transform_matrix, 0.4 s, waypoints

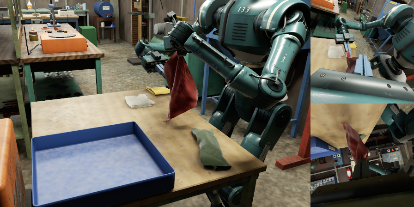R 359 -107 182, -20 89 -42, -98 -21 1, 2. L 369 26 322, -43 -82 -37, -90 40 16, 2. Base. Camera 873 958 518, -37 -85 -37, -92 40 2
right matrix: 0.078 -0.978 -0.195 0.359 -0.409 -0.210 0.888 -0.107 -0.909 0.010 -0.416 0.182; gripper: 0.002
left matrix: -0.023 -0.902 -0.432 0.369 -0.403 0.404 -0.822 0.026 0.915 0.155 -0.372 0.322; gripper: 0.002
base: 0.000 0.000 0.000

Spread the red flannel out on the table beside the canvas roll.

right matrix: 0.058 -0.992 -0.111 0.342 -0.548 -0.125 0.827 -0.134 -0.834 0.013 -0.551 0.230; gripper: 0.003
left matrix: 0.084 -0.974 -0.211 0.350 -0.356 0.168 -0.919 0.043 0.931 0.152 -0.333 0.313; gripper: 0.003
